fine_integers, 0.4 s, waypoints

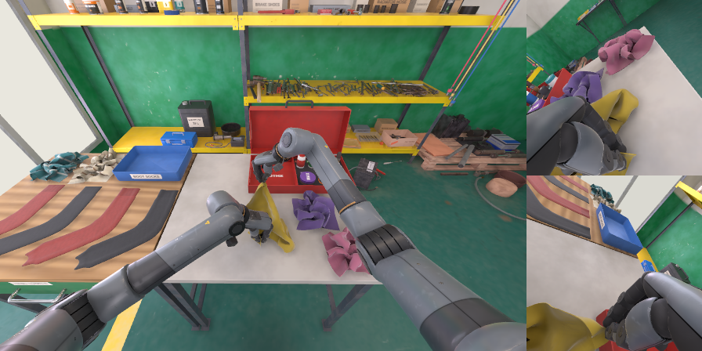R 670 0 959, 0 0 -100, 58 82 0, 0, tips 16 46 123, 24 55 125, 6 48 124, -14 42 56. L 492 8 847, 0 0 -100, -32 95 0, 0, tips 16 -39 125, 24 -52 125, 6 -51 124, -13 -42 57. Base. Head 0 42. Camera 134 0 1461, 74 0 -67, 0 -100 0
66998,38,95935,-9531,-29903,40,0,1625,4567,12260,2419,5496,12497,560,4828,12415,-1353,4244,5626,49157,830,84713,-5043,30975,2,0,1628,-3905,12483,2391,-5215,12545,560,-5074,12444,-1349,-4215,5674,0,0,0,13,7341

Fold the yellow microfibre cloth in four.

66970,46,95971,-9532,-29904,41,0,2053,6897,11119,2340,4125,11910,560,3706,11762,-1339,4230,5656,49211,2207,87009,-5862,30857,-6,0,2252,-7988,10332,2191,-2913,11442,560,-3346,11353,-1341,-4241,5637,1,1,5,-7,7337
